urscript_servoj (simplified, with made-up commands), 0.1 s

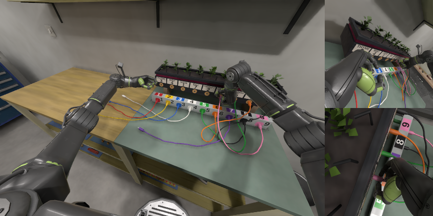R joints 80 27 -65 67 56 -95 147, 668 -207 114, 50 42 -75, -15 -82 -56, 8, tips 15 31 106, 17 65 108, 7 44 66, -10 42 58, -22 41 53. L joints 67 30 -44 40 131 -74 -1, 631 165 175, -34 -92 -21, -94 35 -1, 9, tips 18 -30 106, 18 -64 108, 6 -43 74, -10 -40 66, -21 -39 59. Torso joints 389. Base. Camera 106 17 504, 72 14 -68, 20 -98 0
right: servoj([1.3975, 0.4768, -1.1319, 1.1704, 0.9693, -1.6528, 2.5722])
right: rq_move(233)
right: set_thumb([0.015, 0.031, 0.106])
right: set_index([0.017, 0.065, 0.108])
right: set_middle([0.007, 0.044, 0.066])
right: set_ring([-0.010, 0.042, 0.058])
right: set_little([-0.022, 0.041, 0.053])
left: servoj([1.1731, 0.5278, -0.7704, 0.6996, 2.2796, -1.2899, -0.0093])
left: rq_move(231)
left: set_thumb([0.018, -0.030, 0.106])
left: set_index([0.018, -0.064, 0.108])
left: set_middle([0.006, -0.043, 0.074])
left: set_ring([-0.010, -0.040, 0.066])
left: set_little([-0.021, -0.039, 0.059])
set_torso([0.389])
set_base([0.000, 0.000, 0.0000])

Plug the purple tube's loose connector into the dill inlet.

right: servoj([1.4020, 0.4987, -1.1224, 1.2068, 0.9779, -1.6764, 2.5786])
right: rq_move(230)
right: set_thumb([0.017, 0.030, 0.106])
right: set_index([0.017, 0.064, 0.107])
right: set_middle([0.007, 0.044, 0.071])
right: set_ring([-0.010, 0.041, 0.062])
right: set_little([-0.021, 0.039, 0.057])
left: servoj([1.1720, 0.5289, -0.7703, 0.7033, 2.2796, -1.2885, -0.0078])
left: rq_move(230)
left: set_index([0.017, -0.064, 0.108])
left: set_middle([0.006, -0.044, 0.074])
set_base([0.000, 0.000, -0.0002])
